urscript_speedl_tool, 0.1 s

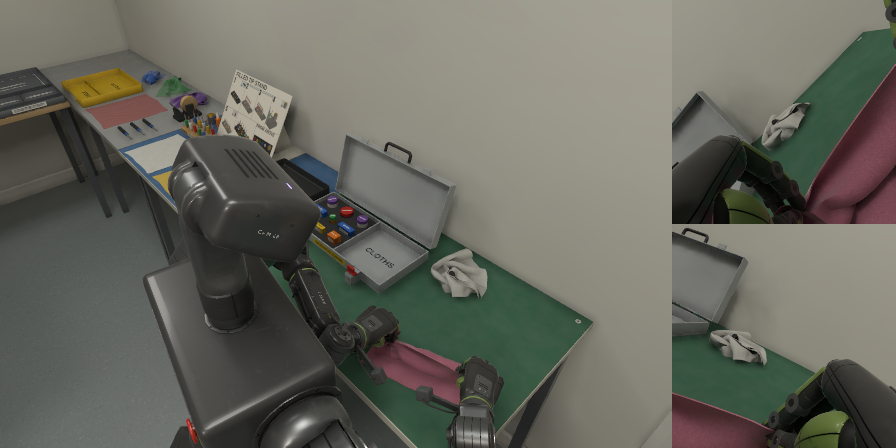R 259 868 561, -1 83 56, 53 -48 70, 0, tips 17 45 124, 27 50 126, 5 38 120, -10 43 56, -22 42 51. L 102 878 670, 20 91 36, -71 39 -59, 0, tips 17 -42 123, 26 -53 125, 7 -51 124, -10 -43 56, -22 -42 51. Base. Camera 937, -1 62 79, 100 2 0

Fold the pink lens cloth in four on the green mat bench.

speedl(in_tool([0.019, 0.110, -0.009, 0.11, -0.03, 0.02]), a=5) # right
rq_move(255) # right
set_thumb([0.000, 0.000, 0.000]) # right
set_index([0.000, 0.000, 0.000]) # right
set_middle([0.000, 0.000, 0.000]) # right
set_ring([0.000, 0.000, 0.000]) # right
set_little([0.000, 0.000, 0.000]) # right
speedl(in_tool([-0.034, -0.105, -0.009, -0.06, 0.03, -0.01]), a=5) # left
rq_move(255) # left
set_thumb([0.000, 0.000, 0.000]) # left
set_index([0.000, 0.000, 0.000]) # left
set_middle([0.000, 0.000, 0.000]) # left
set_ring([0.000, 0.000, 0.000]) # left
set_little([0.000, 0.000, 0.000]) # left
set_base([0.000, 0.000, 0.00])
